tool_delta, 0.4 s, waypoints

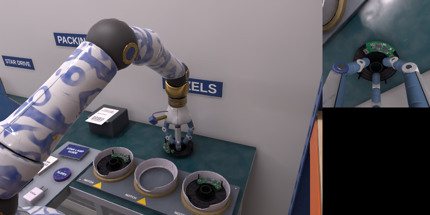R 29 528 737, -1 100 -1, 7 1 100, 34, tips 0 -25 147, 21 12 147, -22 12 147. Base. Camera 557, -3 47 88, 100 6 0

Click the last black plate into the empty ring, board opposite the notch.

R500500500500500500477t500505500i496497500m508496500 B500500500
